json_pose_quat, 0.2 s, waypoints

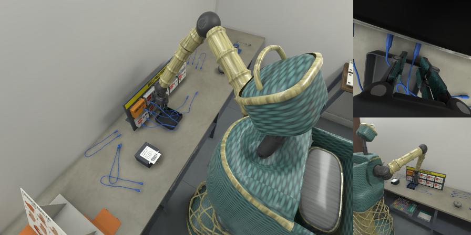R 715 -335 855, 7 -1 -100, -4 -100 1, 34. Base. Camera 147 337 1912, 33 -49 -81, -86 -51 -4
{"arm": {"position": [0.715, -0.335, 0.855], "rotation": [0.006, 0.999, -0.018, 0.035], "gripper": 0.034}, "base": [0.000, 0.000, 0.000]}

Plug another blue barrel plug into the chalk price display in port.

{"arm": {"position": [0.703, -0.334, 0.884], "rotation": [0.006, 0.999, -0.016, 0.035], "gripper": 0.036}}
